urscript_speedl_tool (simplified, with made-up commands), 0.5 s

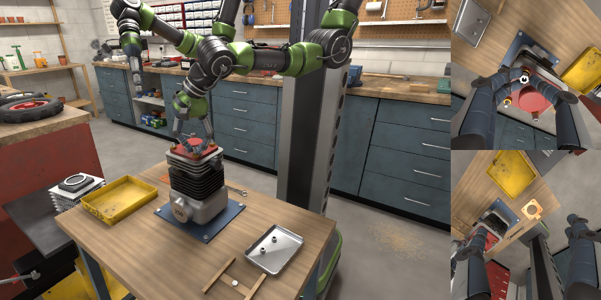R -282 164 834, 0 100 0, -28 0 96, 126, tips 0 -75 146, 12 74 147, -12 74 147. L -93 293 626, 0 100 -2, -99 1 15, 10, tips 0 14 145, 12 -15 146, -12 -13 146. Base. Camera 549, -2 44 90, 100 4 0

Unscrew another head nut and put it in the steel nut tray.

right: speedl(in_tool([0.000, 0.000, 0.000, 0.00, 0.00, 0.00]), a=5)
right: rq_move(0)
right: set_thumb([0.000, 0.000, 0.000])
right: set_index([0.000, 0.000, 0.000])
right: set_middle([0.000, 0.000, 0.000])
left: speedl(in_tool([-0.006, -0.004, 0.000, -0.04, 0.05, 1.93]), a=5)
left: rq_move(218)
left: set_thumb([0.000, 0.004, 0.002])
left: set_index([0.000, 0.001, 0.002])
left: set_middle([0.000, -0.003, 0.000])
set_base([0.000, 0.000, 0.000])
